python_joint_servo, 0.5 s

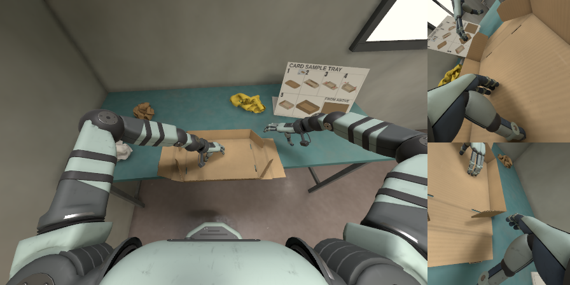R joints 108 52 41 78 19 -30 -100, 557 -320 881, 0 1 -100, 61 79 1, 81, tips 13 -31 89, 18 110 90, 3 111 91, -10 111 88. L joints 97 16 45 93 9 4 -77, 495 -4 812, 2 -2 -100, -46 89 -2, 81, tips 13 10 103, 18 -89 104, 4 -93 104, -11 -90 102. Torso joints 744. Base. Head 0 55. Camera 123 1 1466, 57 0 -82, 0 -100 0
right.servo_j([1.881, 0.913, 0.708, 1.354, 0.326, -0.530, -1.749])
right.gripper.move(0.081)
right.move_thumb(0.013, -0.031, 0.089)
right.move_index(0.018, 0.110, 0.090)
right.move_middle(0.003, 0.111, 0.091)
right.move_ring(-0.010, 0.111, 0.088)
left.servo_j([1.700, 0.284, 0.779, 1.616, 0.162, 0.073, -1.339])
left.gripper.move(0.081)
left.move_thumb(0.013, 0.010, 0.103)
left.move_index(0.018, -0.089, 0.104)
left.move_middle(0.004, -0.093, 0.104)
left.move_ring(-0.011, -0.090, 0.102)
torso.move(0.744)
base.move(0.000, 0.000, 0.000)
head.move(0.000, 0.959)

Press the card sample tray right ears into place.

right.servo_j([1.809, 0.881, 0.684, 1.419, 0.244, -0.482, -1.799])
right.move_thumb(0.012, -0.031, 0.089)
right.move_middle(0.004, 0.112, 0.091)
right.move_ring(-0.010, 0.111, 0.087)
left.servo_j([1.674, 0.270, 0.771, 1.587, 0.164, 0.065, -1.341])
left.gripper.move(0.074)
left.move_thumb(0.014, 0.005, 0.104)
left.move_index(0.018, -0.088, 0.104)
left.move_middle(0.003, -0.091, 0.106)
torso.move(0.743)
